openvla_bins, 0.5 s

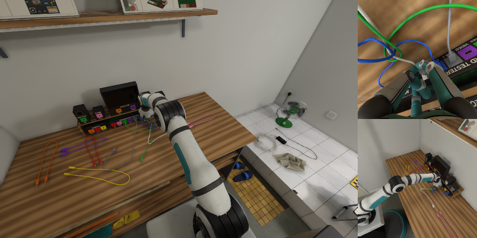R -249 -2 1081, -15 48 86, -42 -82 39, 27, tips 0 28 100, 9 -3 148, 14 12 151, -13 10 150, -7 -2 145. Base. Camera 783, 0 -73 -68

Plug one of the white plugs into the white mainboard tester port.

123 126 137 128 128 128 19 128 128 128 128 128 128 128 128 128 128 128 128 128 128 128 128 128 128
